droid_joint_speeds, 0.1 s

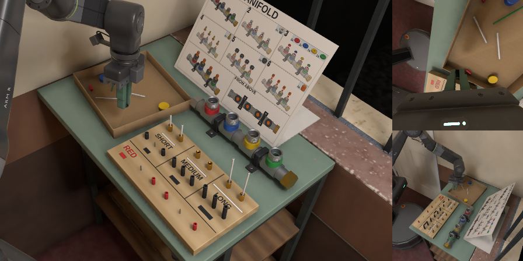R joints -14 55 71 1 62 -78, 609 73 82, -15 -2 -99, 99 2 -16, 9. Torso joints 471. Base. Camera -67 -443 855, 63 29 -72, 47 -88 7

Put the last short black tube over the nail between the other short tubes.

[-0.04, -0.04, 0.23, -0.66, 0.05, 0.75, 1.00, -0.001, 0.000, 0.000, 0.00]
